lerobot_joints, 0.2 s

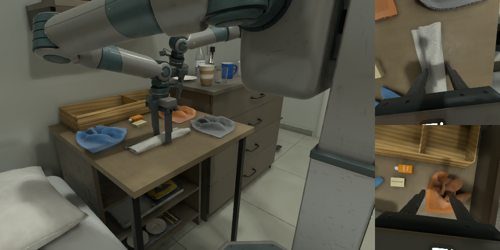R joints 85 32 -100 100 -111 74 -108, 663 -147 863, 24 0 -97, 0 -100 0, 81. L joints 80 24 -109 112 71 -72 4, 484 64 776, 0 0 -100, -100 0 0, 61. Torso joints 716. Base. Camera -176 597 1160, 65 -67 -37, -72 -70 -1
{"right_j1.pos": 84.5, "right_j2.pos": 32.4, "right_j3.pos": -99.8, "right_j4.pos": 100.1, "right_j5.pos": -110.7, "right_j6.pos": 73.5, "right_j7.pos": -108.0, "right_grip.pos": 63, "left_j1.pos": 79.9, "left_j2.pos": 23.5, "left_j3.pos": -109.5, "left_j4.pos": 112.4, "left_j5.pos": 71.4, "left_j6.pos": -72.4, "left_j7.pos": 3.7, "left_grip.pos": 47, "t1.pos": 715.7, "forward.pos": 0.0, "left.pos": 0.0, "turn_left.pos": 0.0}

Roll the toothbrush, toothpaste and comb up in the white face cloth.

{"right_j1.pos": 84.5, "right_j2.pos": 32.4, "right_j3.pos": -99.8, "right_j4.pos": 100.1, "right_j5.pos": -110.7, "right_j6.pos": 73.5, "right_j7.pos": -108.0, "right_grip.pos": 63, "left_j1.pos": 79.9, "left_j2.pos": 23.5, "left_j3.pos": -109.5, "left_j4.pos": 112.4, "left_j5.pos": 71.5, "left_j6.pos": -72.5, "left_j7.pos": 3.6, "left_grip.pos": 45, "t1.pos": 715.7, "forward.pos": 0.0, "left.pos": -0.2, "turn_left.pos": 0.0}
